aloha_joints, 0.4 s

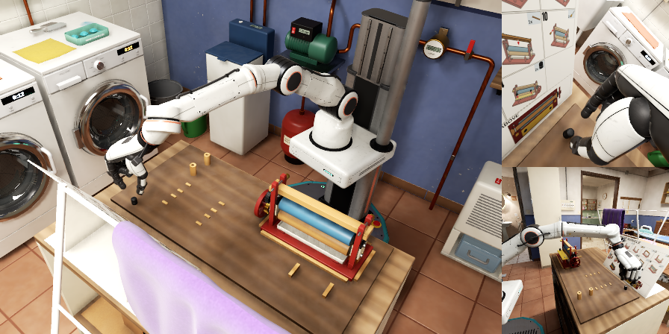R joints 1 51 44 -58 83 46, 853 -115 81, -1 0 -100, 47 -89 0, 21, tips 21 37 177, 22 96 179, 9 62 105, -14 57 94, -31 55 84. Torso joints 385. Base. Camera 1182 786 909, -51 -57 -64, -76 65 2
[0.010, 0.889, 0.763, -1.016, 1.442, 0.796, 0.16, 0.021, 0.037, 0.177, 0.022, 0.096, 0.179, 0.009, 0.062, 0.105, -0.014, 0.057, 0.094, -0.031, 0.055, 0.084, 0.385, 0.000, 0.000, 0.000]

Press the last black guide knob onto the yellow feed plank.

[0.009, 0.881, 0.792, -1.011, 1.414, 0.825, 0.14, 0.021, 0.039, 0.176, 0.022, 0.094, 0.178, 0.009, 0.063, 0.105, -0.014, 0.058, 0.093, -0.030, 0.055, 0.084, 0.385, 0.000, 0.000, 0.000]
